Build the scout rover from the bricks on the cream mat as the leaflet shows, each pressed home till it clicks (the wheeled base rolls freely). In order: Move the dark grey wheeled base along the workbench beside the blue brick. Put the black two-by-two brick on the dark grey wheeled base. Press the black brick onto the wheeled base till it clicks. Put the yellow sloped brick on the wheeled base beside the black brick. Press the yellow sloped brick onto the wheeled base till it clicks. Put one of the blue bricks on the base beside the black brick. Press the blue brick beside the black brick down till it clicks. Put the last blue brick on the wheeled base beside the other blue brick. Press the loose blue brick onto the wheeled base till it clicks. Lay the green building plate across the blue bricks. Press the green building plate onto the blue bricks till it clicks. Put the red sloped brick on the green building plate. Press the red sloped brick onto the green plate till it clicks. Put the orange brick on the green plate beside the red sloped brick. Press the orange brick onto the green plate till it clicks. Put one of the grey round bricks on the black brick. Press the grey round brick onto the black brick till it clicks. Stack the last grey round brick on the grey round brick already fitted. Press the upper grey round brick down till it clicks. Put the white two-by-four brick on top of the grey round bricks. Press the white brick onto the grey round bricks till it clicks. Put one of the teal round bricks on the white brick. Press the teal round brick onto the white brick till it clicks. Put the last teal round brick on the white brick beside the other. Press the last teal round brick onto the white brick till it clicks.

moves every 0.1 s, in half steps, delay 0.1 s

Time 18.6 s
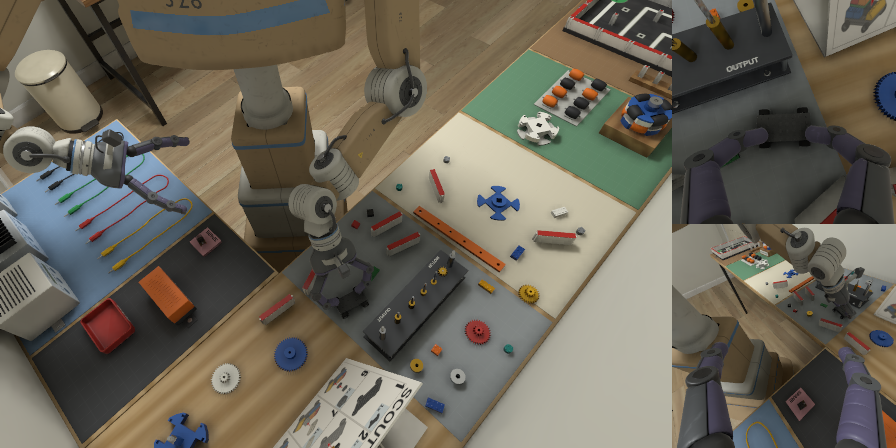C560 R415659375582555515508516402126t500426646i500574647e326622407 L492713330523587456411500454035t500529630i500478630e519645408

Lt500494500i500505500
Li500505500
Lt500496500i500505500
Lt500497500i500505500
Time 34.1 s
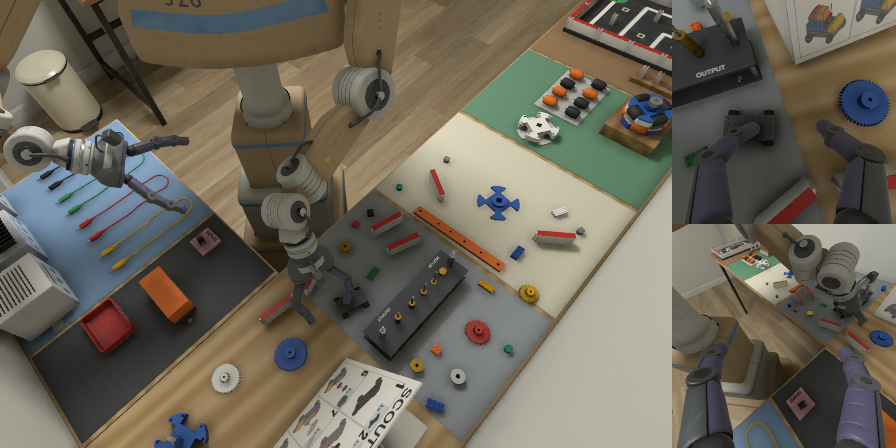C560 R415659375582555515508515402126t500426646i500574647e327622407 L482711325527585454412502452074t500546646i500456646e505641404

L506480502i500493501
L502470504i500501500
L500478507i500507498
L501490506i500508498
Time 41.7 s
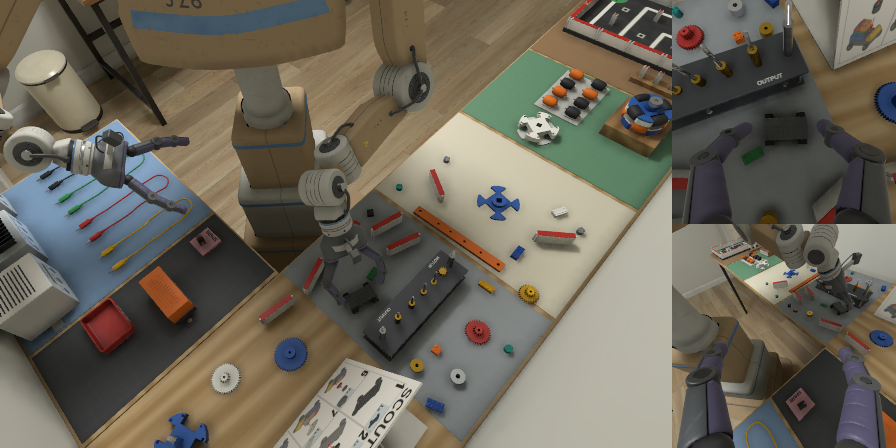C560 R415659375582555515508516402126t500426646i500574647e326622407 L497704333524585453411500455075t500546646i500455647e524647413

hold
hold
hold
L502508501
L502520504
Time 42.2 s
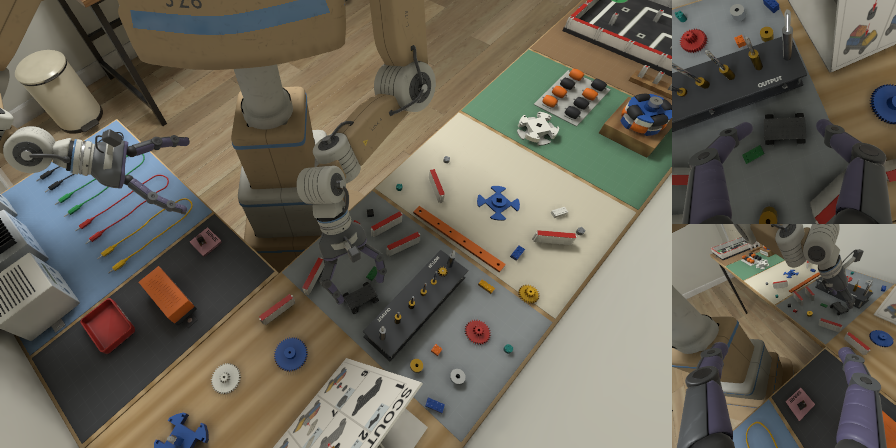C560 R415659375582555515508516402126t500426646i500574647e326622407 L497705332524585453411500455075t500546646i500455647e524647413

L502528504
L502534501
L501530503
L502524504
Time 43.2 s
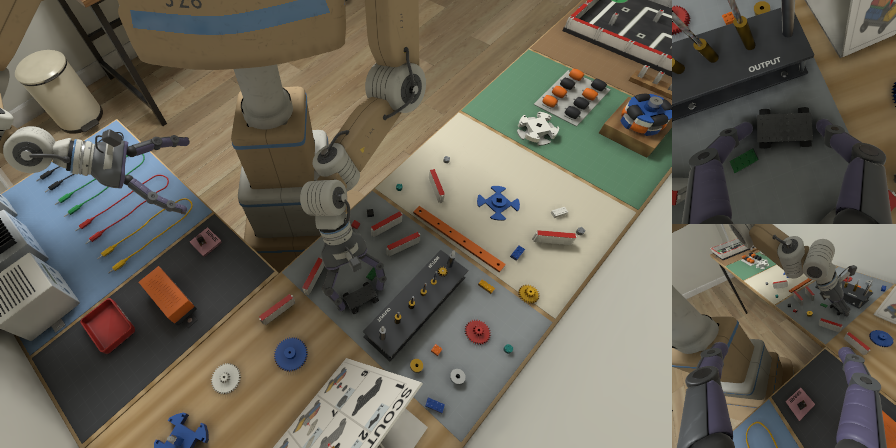C560 R415659375582555515508516402126t500426646i500574647e326622407 L498714333524585453411500455070t500544645i500458644e520648414

Lt500495495i500505494
Lt500495493i500504493
Lt500495493i500504493
Lt500496494i500504493
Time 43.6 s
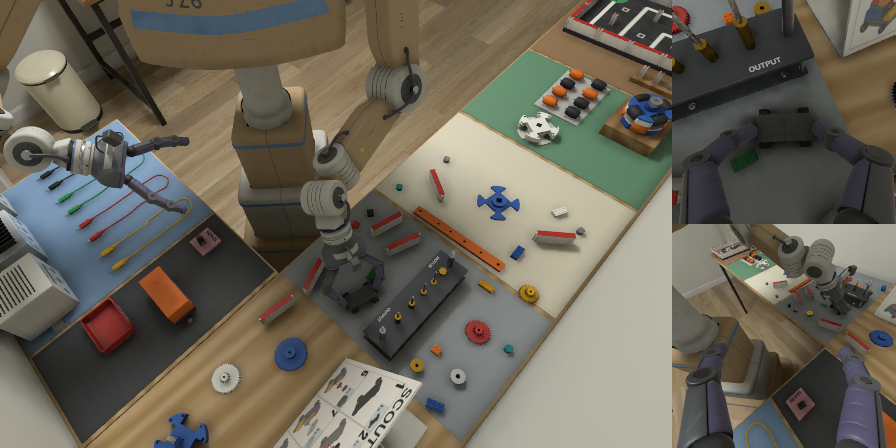C560 R415659375582555515508516402126t500426646i500574647e326622407 L498714333524585453411500455058t500538637i500464636e520648415

Lt500498501i500502501
Lt500497502i500506500
Li500506500
Lt500497500
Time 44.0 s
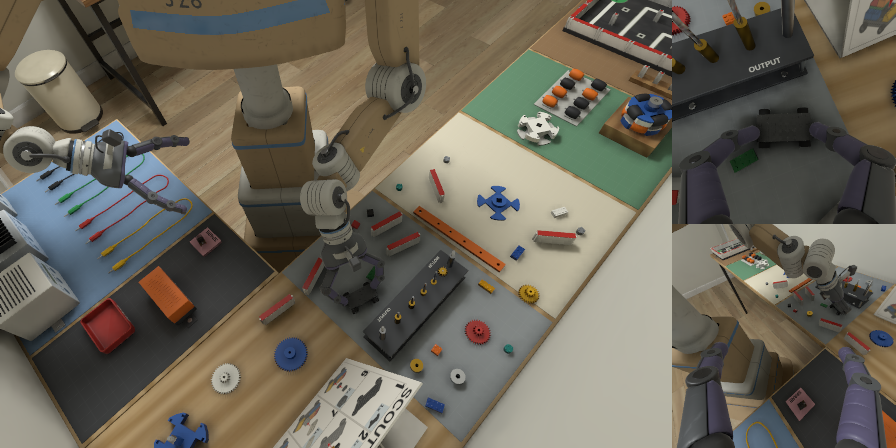C560 R415659375582555515508516402126t500426646i500574647e326622407 L497713333524585453411500455054t500537639i500466636e520648414

Lt500496499i500505498
Lt500496498
Li500505498
hold
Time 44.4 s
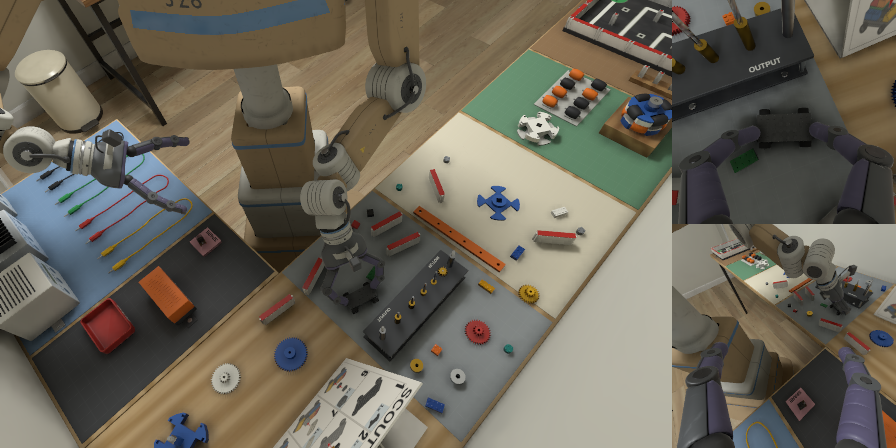C560 R415659375582555515508516402126t500426646i500574647e326622407 L498714333524585453411500455054t500536638i500466636e520648415

L502488504500502500500
L502472504500504500500
L507460511500518500500t500497499i500505498
L514452523502538501500t500496498i500506497e559508542
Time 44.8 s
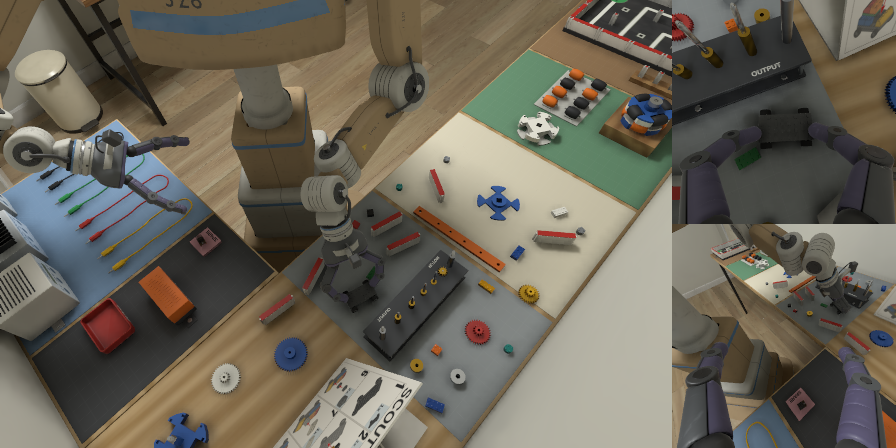C560 R415659375582555516508516402126t500426646i500574647e326622407 L498709334521585452408500461052t500536637i500468635e524648416

L523454538502554501500t500495498i500507497
L530458550499562502500t500493497i500508496
L532468554499560502500t500492497i500509496
L533476552498558499500e462520582
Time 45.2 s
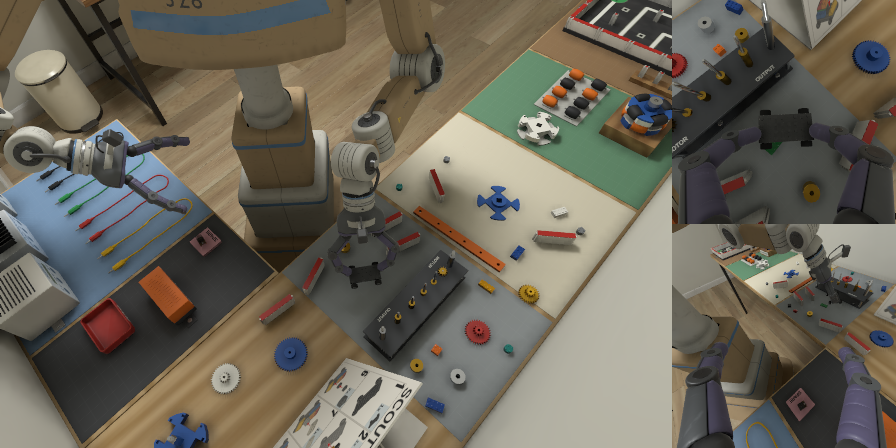C560 R415658375582555515508516402126t500426646i500574647e326622407 L503700343498585448400499503052t500536636i500467633e531653436

L533482552498556499500e437516548
L532488551500552500500e444510507
L530492554502552501500e501498479
L528490553502552501500e578484474
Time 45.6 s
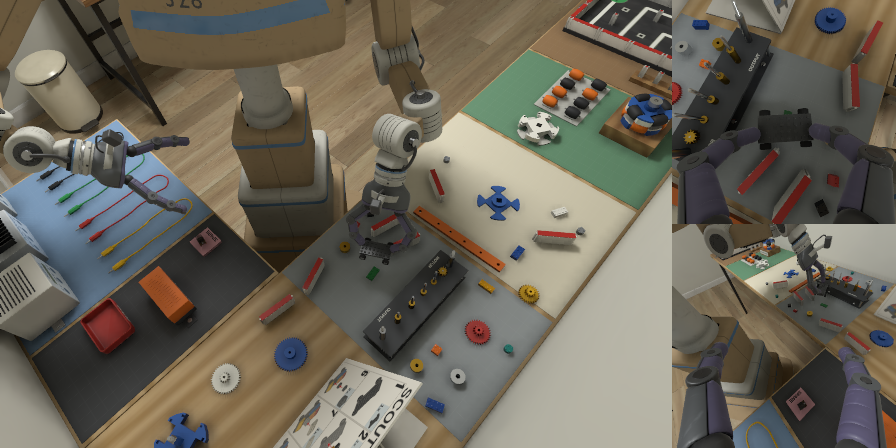C560 R415658375582555516508516402126t500426646i500574647e326622407 L509696355476585452412501547053t500536636i500467633e524654441

L531490553502554501500e628466484
L527492550504546500500e623460493
L521492542505530503500e585464500
L510492525503516502500e545478500
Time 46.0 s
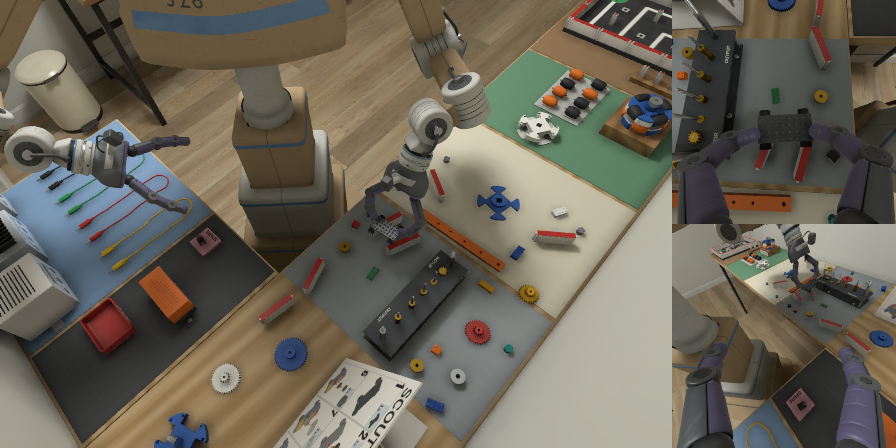C560 R416658375582555515508516402126t500426646i500574647e326622407 L514695365464585462427500569053t500536636i500467633e546648442

Le517490496
hold
L500498500
hold
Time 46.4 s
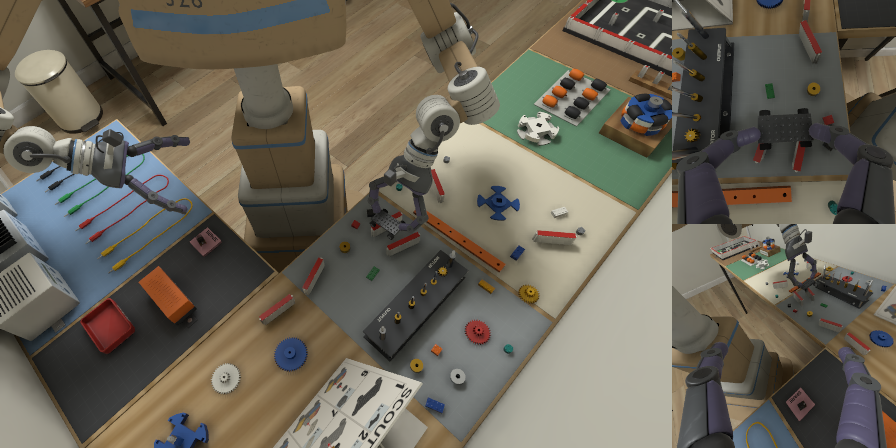C560 R415659375582555515508516402126t500426646i500574647e326622407 L515695366463585463429500571053t500536636i500467633e549646441

B499504500
B497512500
B494523500
B492534500
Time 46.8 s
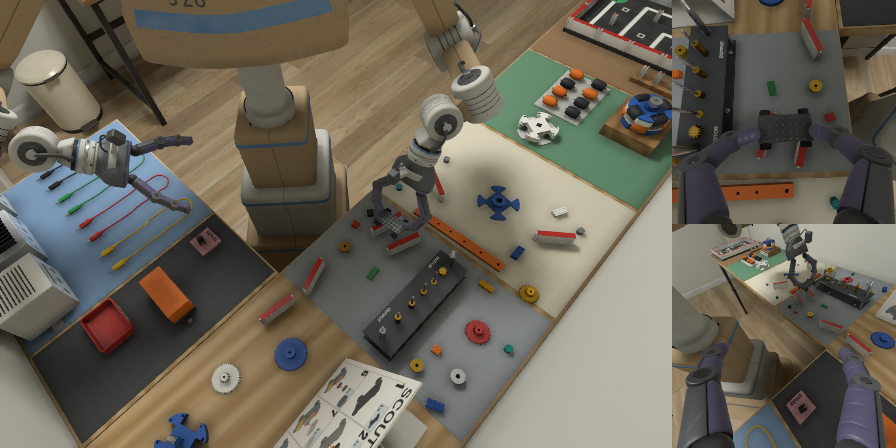C560 R422659376582555516508516402126t500426646i500574647e332622409 L521695367463586463429500571053t500536636i500467633e554646443

L507500504499500502500 B490543500
B488549500
B487553500
B487554500
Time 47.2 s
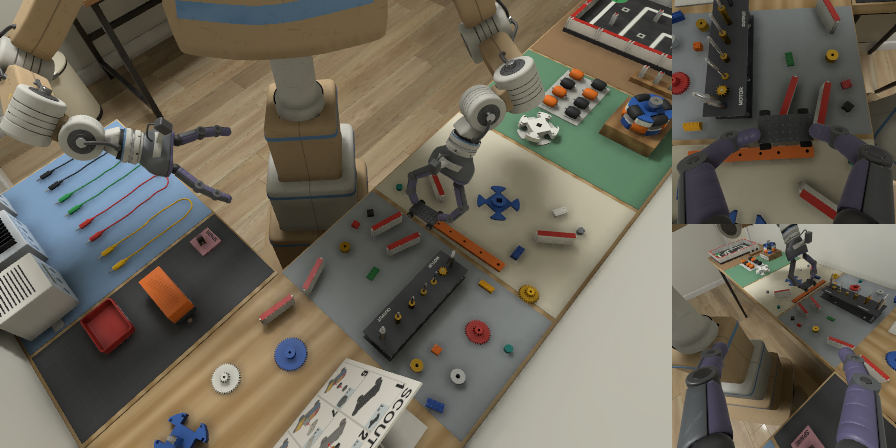C560 R442658381582555515508515402126t500426646i500574647e353622414 L541695372463585463429500571053t500536636i500467633e575646448

B487553500
B488550500
L499496502 B489544500
B491536499
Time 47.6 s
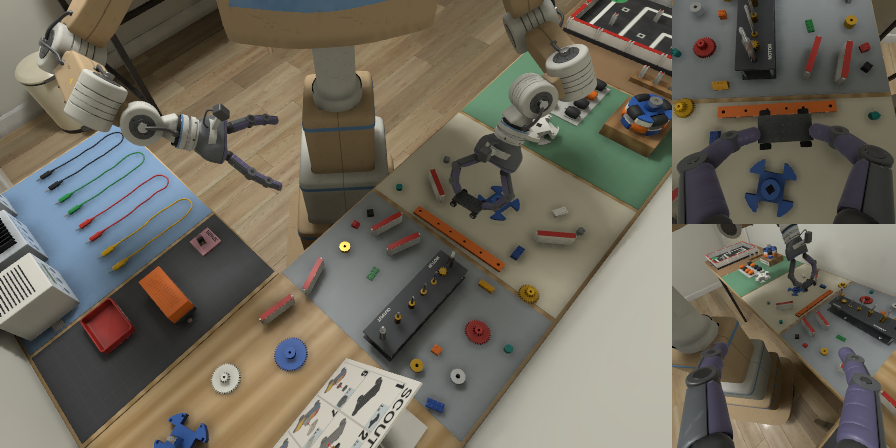C560 R464658387582555515508516402126t500426646i500574647e374622419 L563695377463585463429500571053t500536636i500467633e597646453

B494527500
B496516500
hold
hold
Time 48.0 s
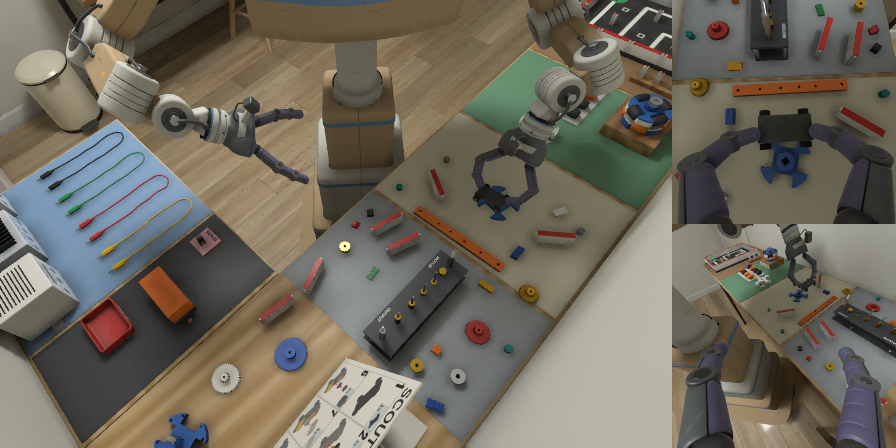C560 R472658388582555515508516402126t500426646i500574647e382621421 L571695379463585463429500571053t500536636i500467633e605646455

hold
hold
hold
hold
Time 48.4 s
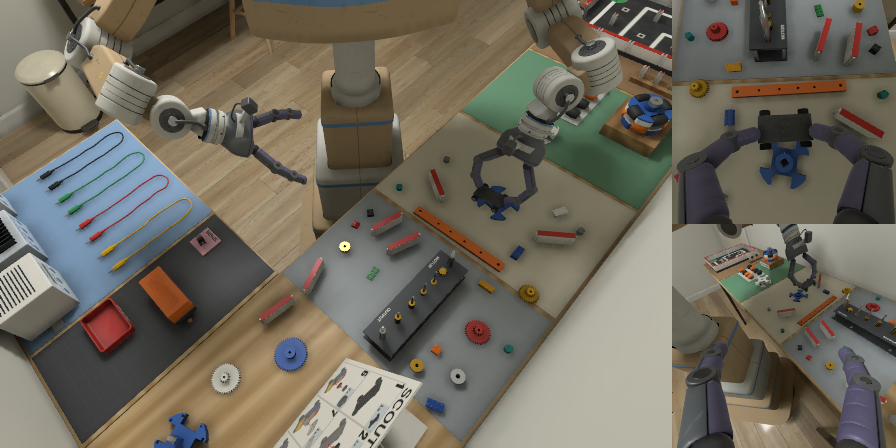C560 R471659388582555515508516402126t500426646i500574647e382622421 L570695379463585463429500571053t500536636i500467633e605646455

hold
hold
L499506494e506496494
L498518485e512492489
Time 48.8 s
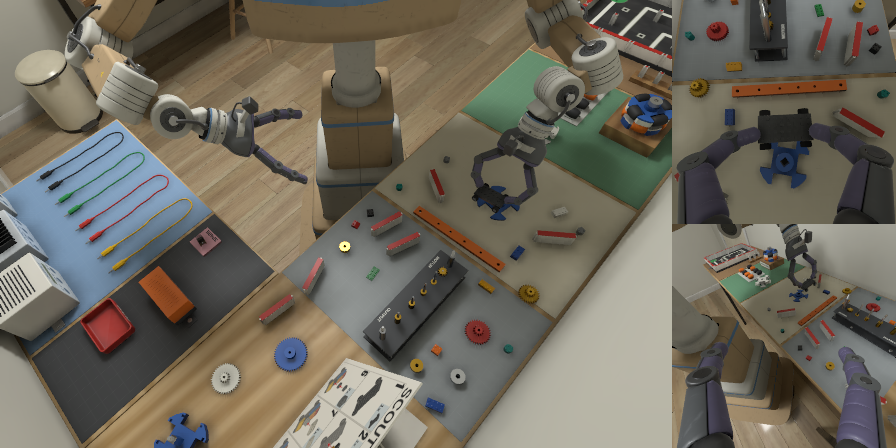C560 R471658388582555515508516402126t500426646i500574647e382622421 L570696379463585463429500571053t500536636i500467633e605646455

L500536474e513492482
L501550465e502496475
L501556465
L499556471498500499500
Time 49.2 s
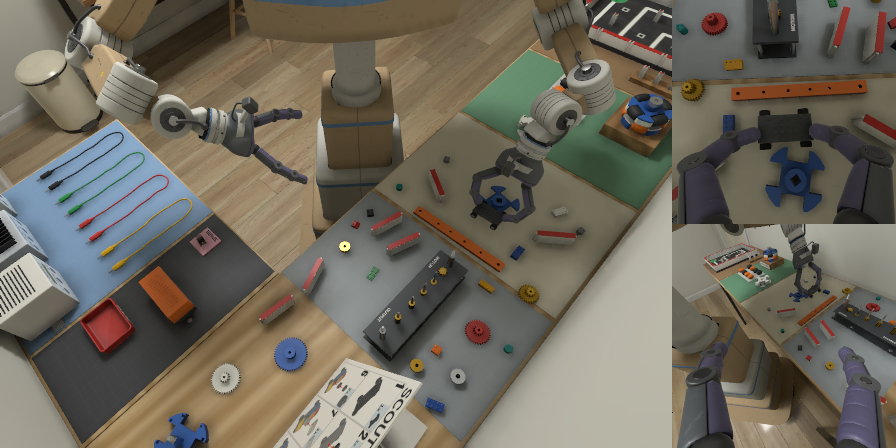C560 R471659388582555515508516402126t500426646i500574647e382622421 L570708370463585464430499571053t500536636i500467633e605645450

L498548485
L499532497
L500514500
hold
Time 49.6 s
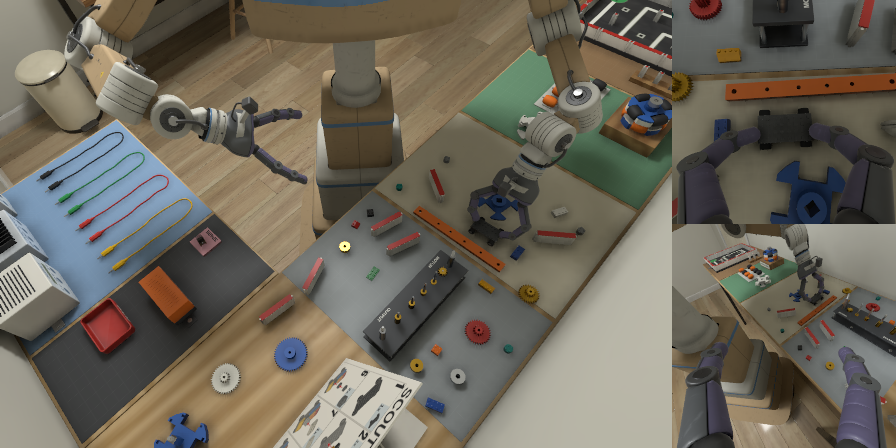C560 R471658389582555515508515402126t500426646i500574647e382622421 L570714369463585463430500571053t500536635i500466633e603646449

hold
hold
hold
hold
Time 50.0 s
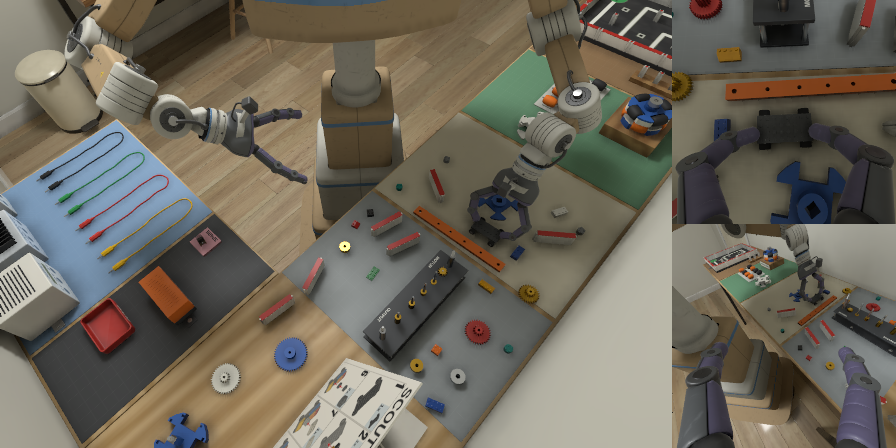C560 R471659388582555515508516402126t500426646i500574647e382622421 L570714369463585463429500571053t500535635i500466633e603646449

hold
L501498503
hold
hold
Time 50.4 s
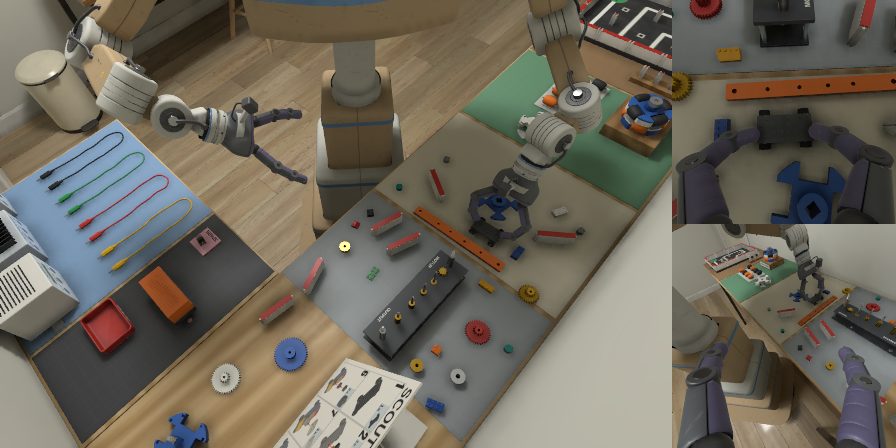C560 R471659388582555515508516402126t500426646i500574647e382622421 L570714369463585463429500571053t500535635i500466633e603646449

L499498502
L501498503
hold
hold
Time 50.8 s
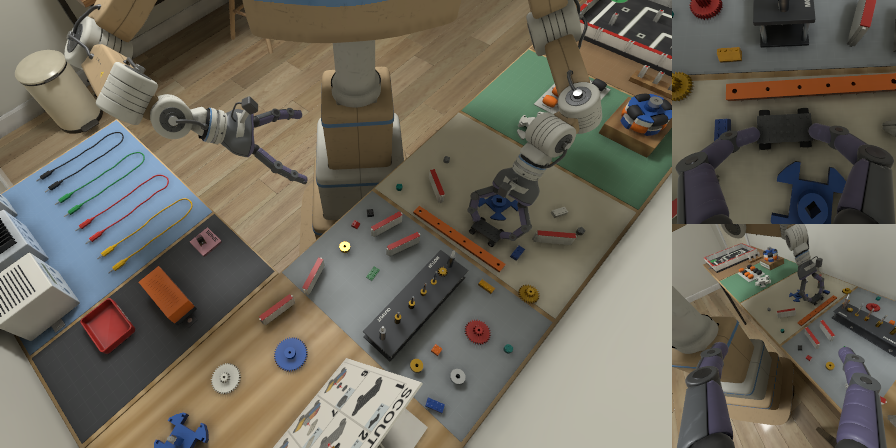C560 R471659388582555515508516402126t500426646i500574647e382622421 L570714369463585463429500571053t500535635i500466633e603646449

hold
hold
Lt500496499i500505499
Lt500500499i500501500
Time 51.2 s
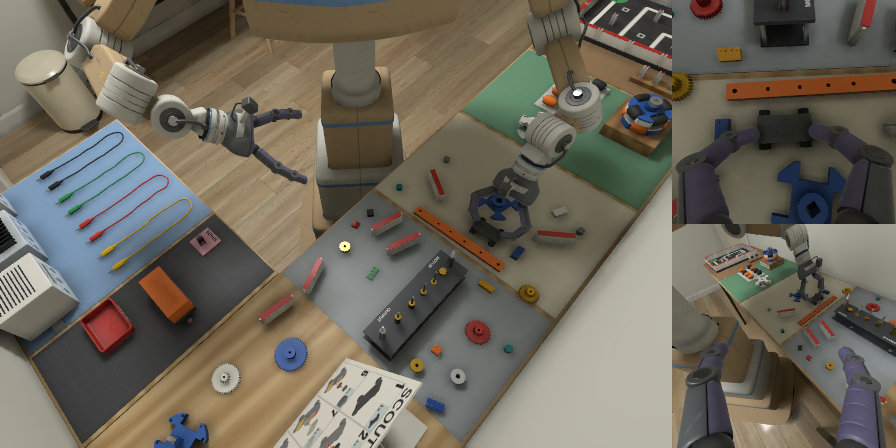C560 R471659388582555515508516402126t500426646i500574647e382622421 L570714369463585463429500571053t500535635i500466633e603646449

Lt500503503i500498503
Lt500505506i500495506
Lt500508511i500493512
Lt500507508i500494510
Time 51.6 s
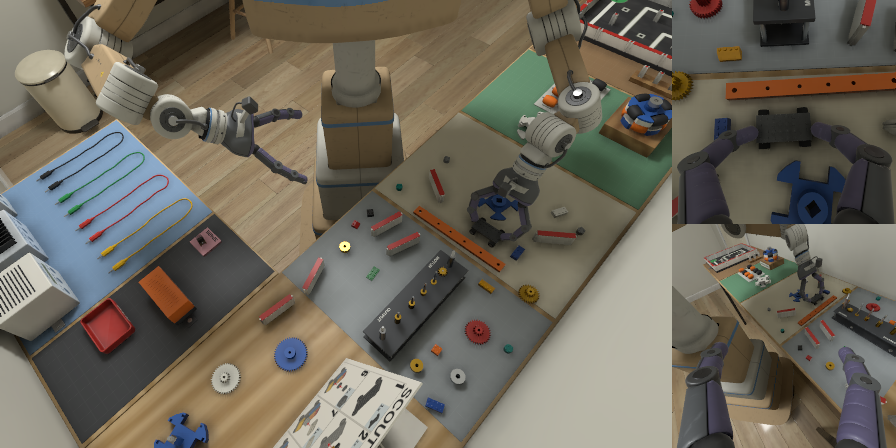C560 R471659388582555515508516402126t500426646i500574647e382622421 L571714369463585463429500571064t500541642i500461640e603646449

Li500494507
Lt500501501
L499496502i500498501
hold
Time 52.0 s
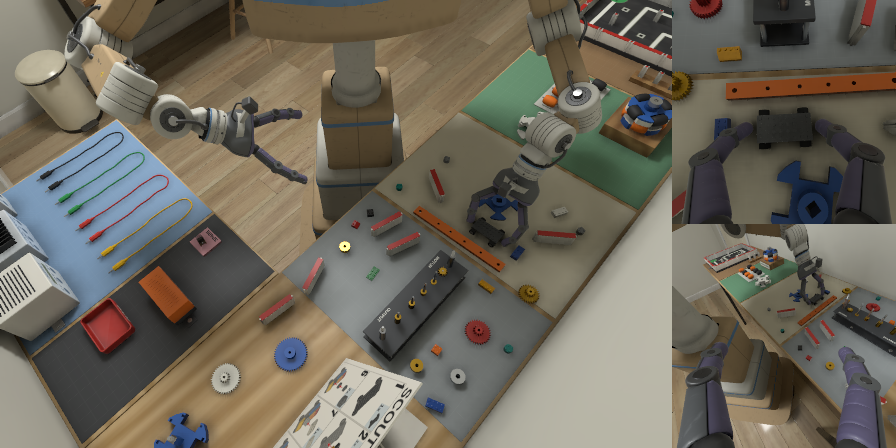C560 R471659388582555515508516402126t500426646i500574647e382622421 L570714369463585463429500571074t500545646i500455647e603646449

Lt500501500
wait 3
L499492502
L499486502
L501474503
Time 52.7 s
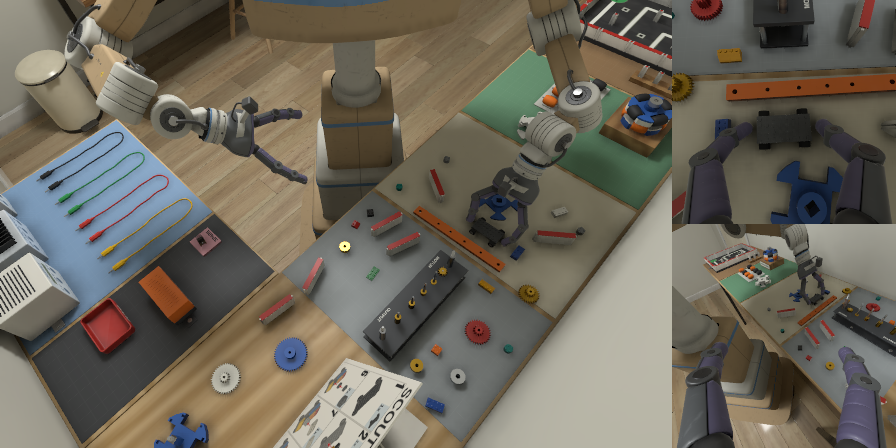C560 R471659388582555515508516402126t500426646i500574647e382622421 L570712369463585463429500571074t500546646i500455647e603646449

L501462503
L499460502
L499466502
L502478501
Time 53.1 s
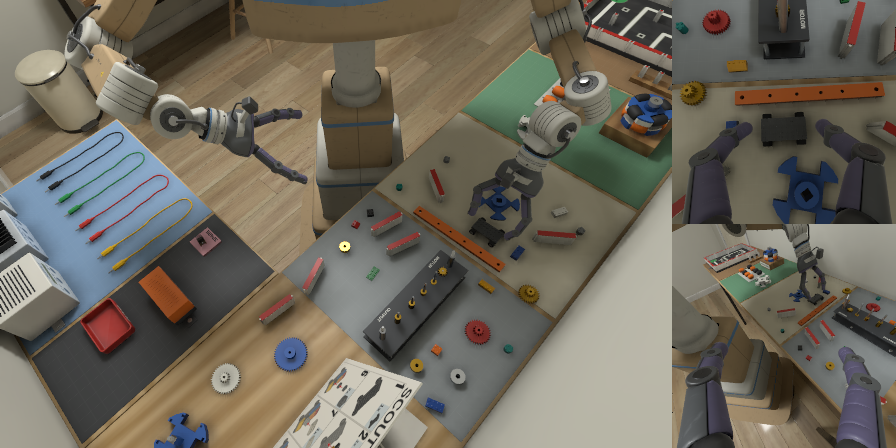C560 R471659388582555515508516402126t500426646i500574647e382622421 L570705369463585463429500571075t500546646i500455647e605645449

hold
L499496502
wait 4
L496498502
hold
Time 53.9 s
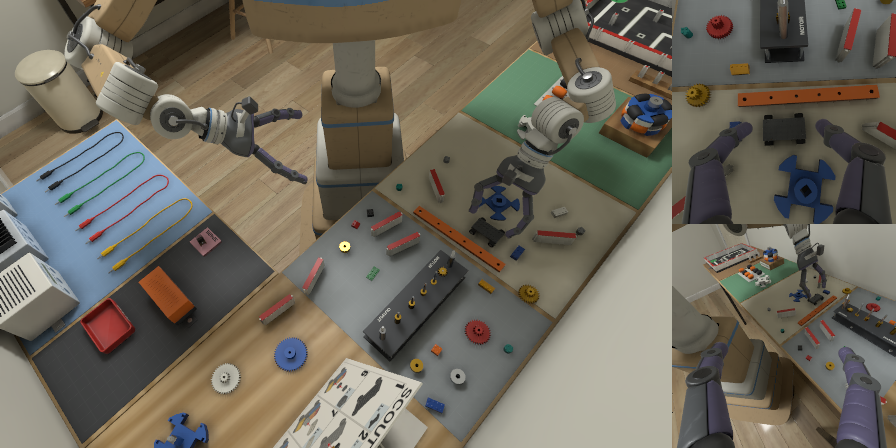C560 R471659388582555515508516402126t500426646i500574647e382622421 L570704369463585463429500571075t500546646i500455647e605645448

hold
hold
L492484505500498500500t500493494i500512486
L479472508500494500500t500489488
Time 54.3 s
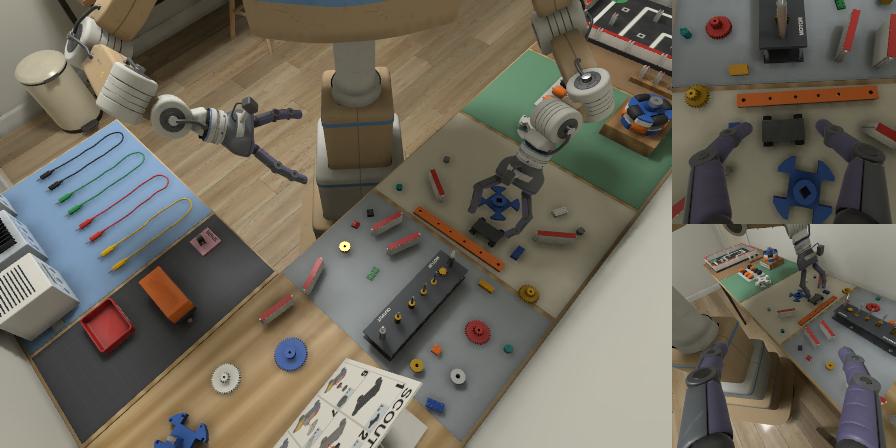C560 R471659388582555515508516402126t500426646i500574647e382622421 L569702369463585463429500570062t500541643i500463640e605645448

L444474514500482500500t500488485i500511486
L415484522501470498500t500491489i500510493
L400492527501464498500t500494495i500510497
L400498524498464499500i500506499
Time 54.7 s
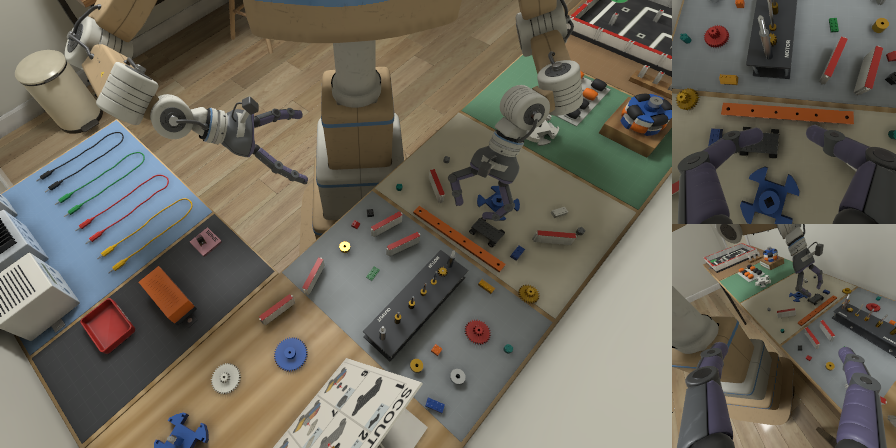C560 R471659388582555515508516402126t500426646i500574647e382622421 L553700373472586457417500555040t500530631i500473631e594651454

L405500523500466500500t500497499i500505500e465512533
L414500524500468500500t500495499e514496490
L425502521500472500500t500496500i500501500e532488445
L428504524500472500500t500496500i500502499e520484408
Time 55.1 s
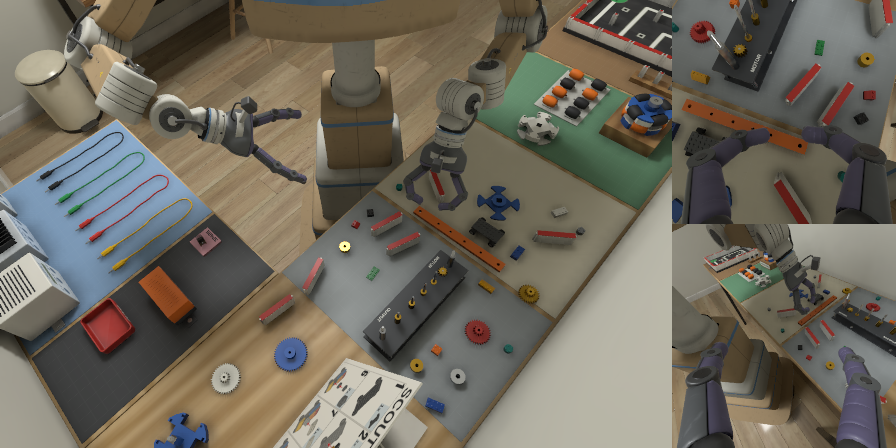C560 R471659388582555515508516402126t500426646i500574647e382622421 L532700377484586452405500531030t500525630i500478630e592651453

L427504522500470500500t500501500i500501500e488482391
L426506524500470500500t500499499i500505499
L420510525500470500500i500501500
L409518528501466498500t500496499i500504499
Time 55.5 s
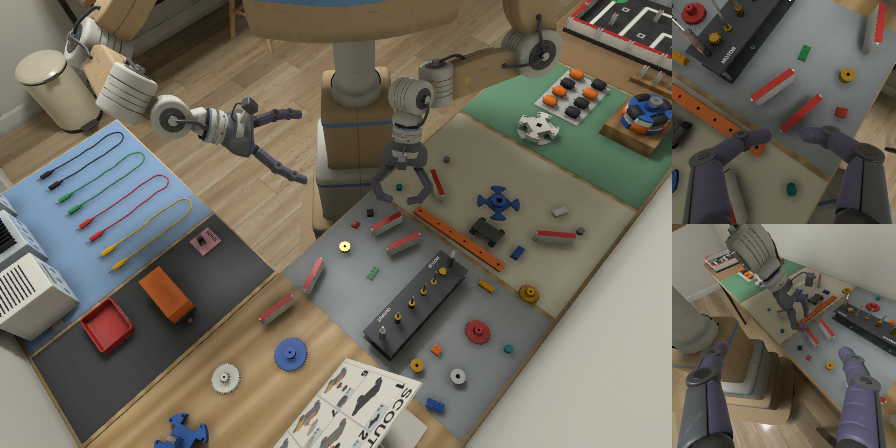C560 R471659388582555515508516402126t500426646i500574647e382622421 L517702381494586450401500511027t500524629i500481630e584647429

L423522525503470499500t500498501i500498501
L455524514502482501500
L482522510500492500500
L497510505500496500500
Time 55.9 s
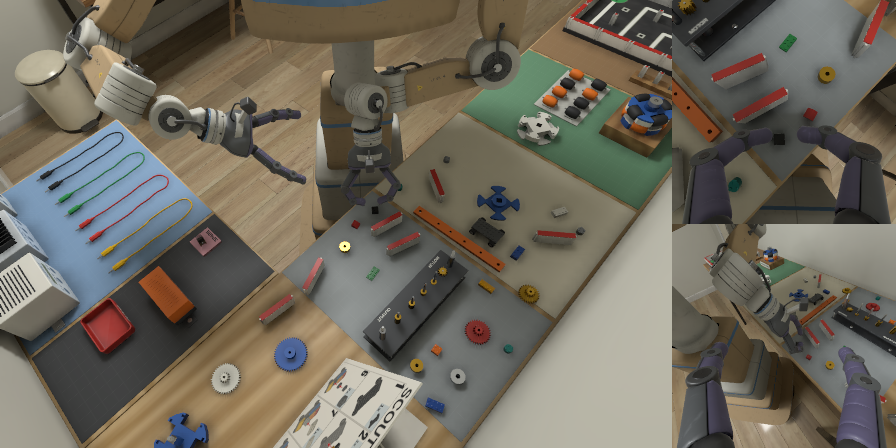C560 R471659389582555515508516402126t500426646i500574647e382622421 L506708384503586450400501495026t500522630i500479631e567647427

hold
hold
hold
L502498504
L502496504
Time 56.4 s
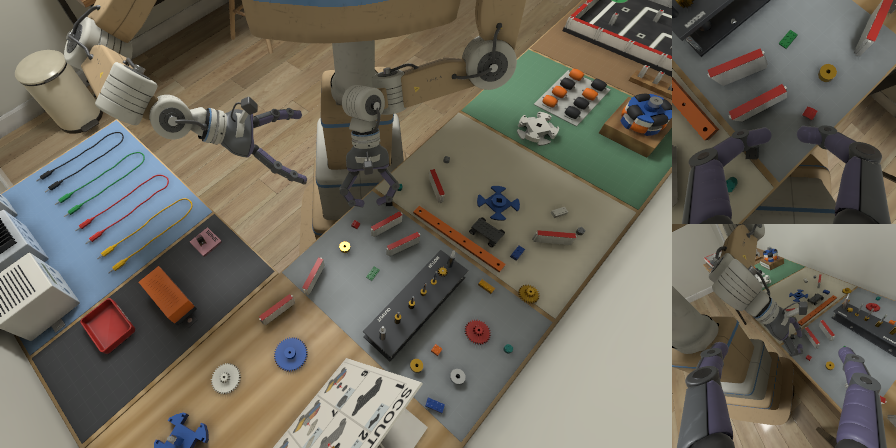C560 R471659388582555515508516402126t500426646i500574647e382622421 L506708384503587450400500494026t500522630i500479631e567647427

L507482504
L515470510500502500500
L539480525502506501500
L560498536504510500500
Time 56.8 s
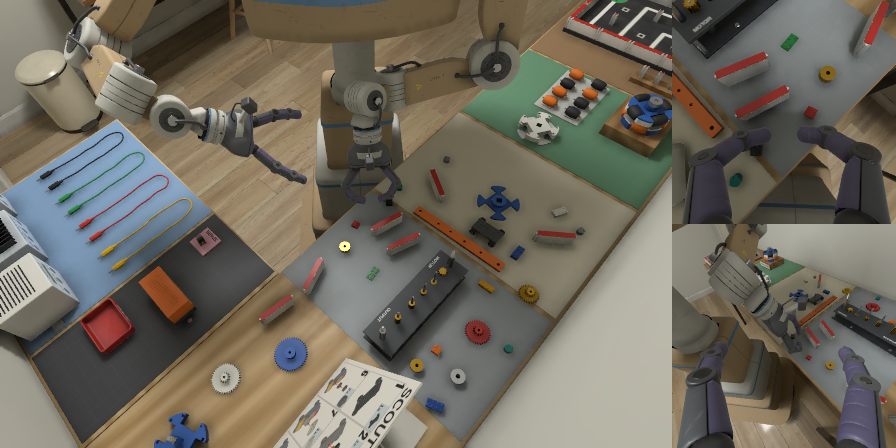C560 R471659388582555515508516402126t500426646i500574647e382622421 L508704385502587450400500496027t500522630i500479631e572646424

L552512530504508500500
L530520519502506501500
L512514510
hold
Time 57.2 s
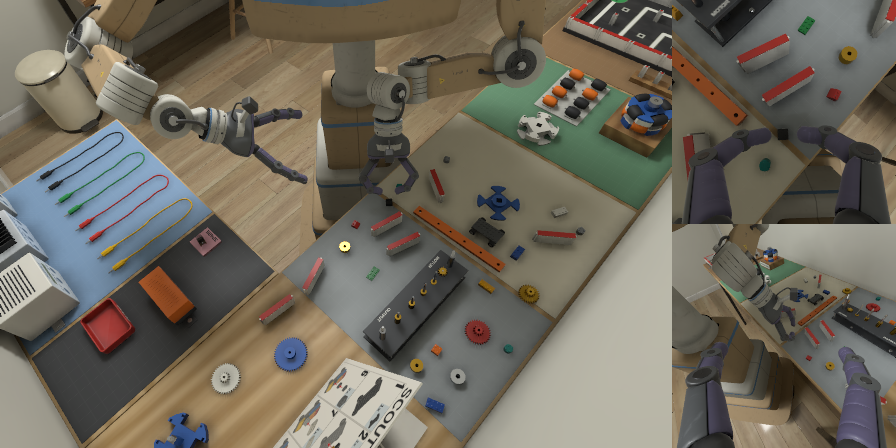C560 R471659389582555515508516402126t500426646i500574647e382622421 L517708391499588452400500501027t500522630i500479631e581647427

hold
hold
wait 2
L502498504
L505498503
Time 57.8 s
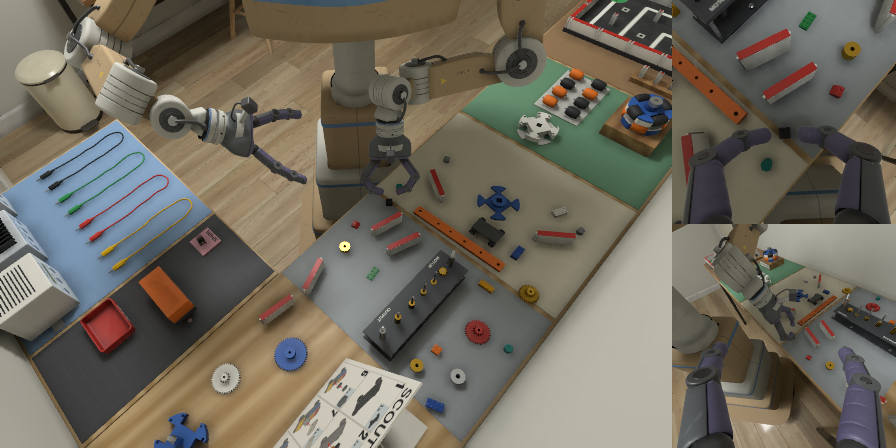C560 R471659388582555515508516402126t500426646i500574647e382622421 L517708391499588452400500501027t500522630i500479631e581647427

hold
hold
hold
L501504503
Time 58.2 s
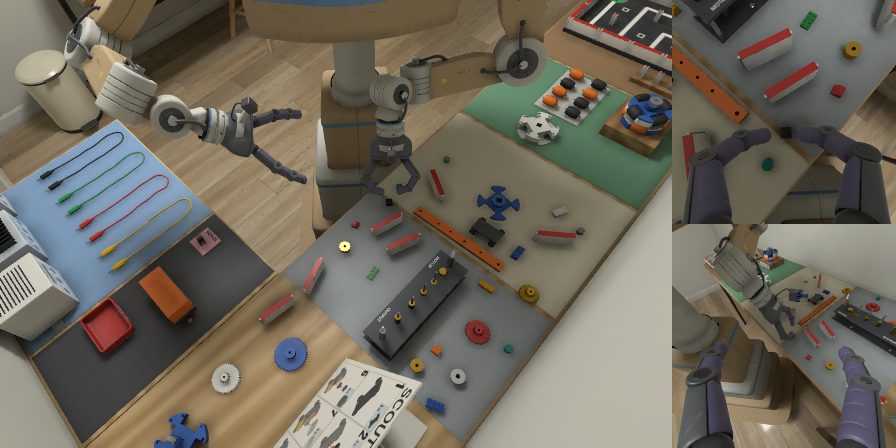C560 R471659388582555515508516402126t500426646i500574647e382622421 L517708391499588452400500501027t500522630i500479631e581647427

L501514503500498500500
L501522503
L501526503
L502524504500500500500
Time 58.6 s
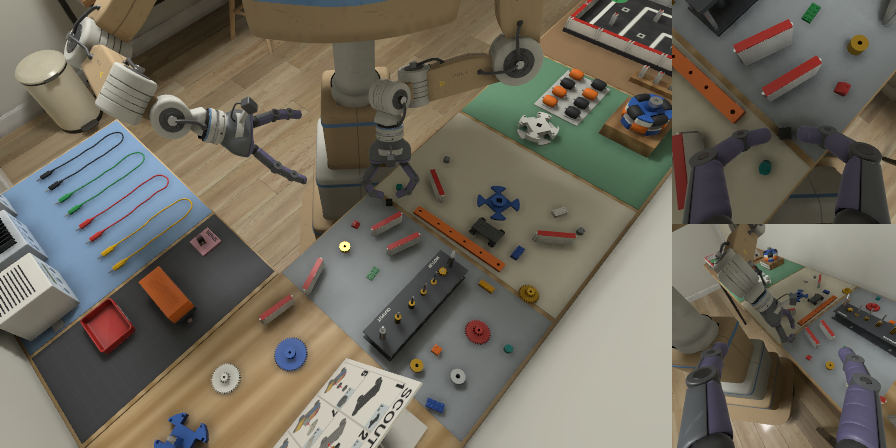C560 R471659388582555515508516402126t500426646i500574647e382622421 L517713391500588452400500500027t500522630i500479631e580648431

L502518504
L501508503500500500500
hold
hold
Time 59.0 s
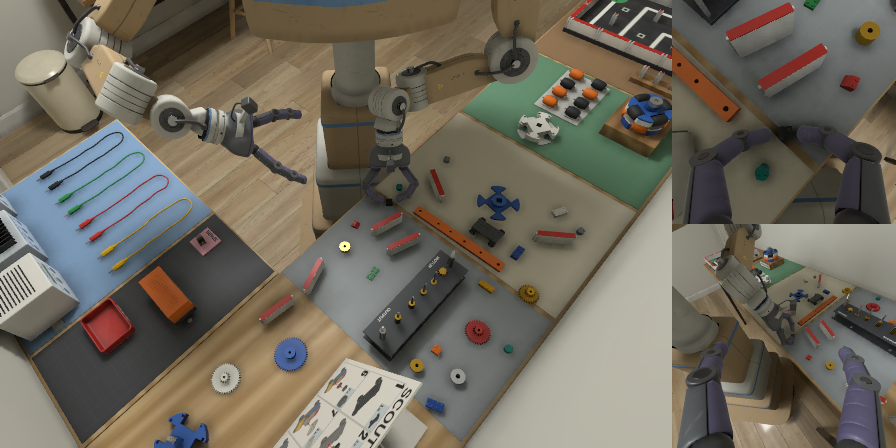C560 R471659388582555515508516402126t500426646i500574647e382622421 L517716391500588452400500500027t500522630i500479631e579649433

hold
L502500501
L502502501
L502504501
L502504501
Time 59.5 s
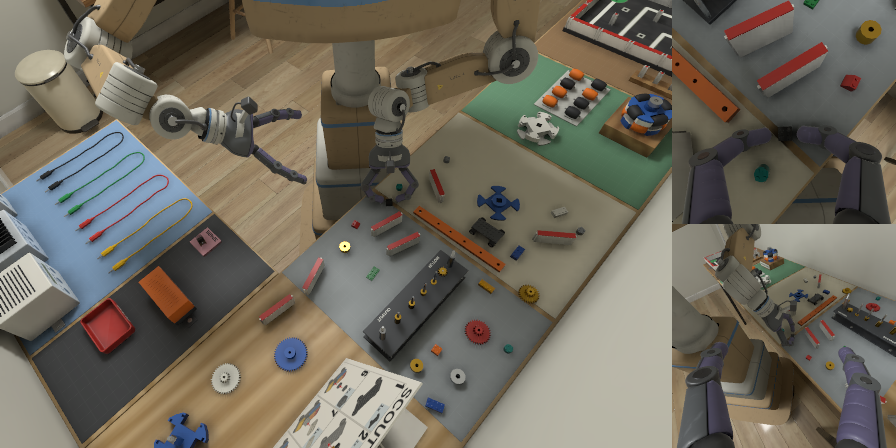C560 R471659388582555515508516402126t500426646i500574647e382622421 L517716391500588452400500500027t500522630i500479631e579650434

L503504502
L503504502
L502504501e501500498
L501504503
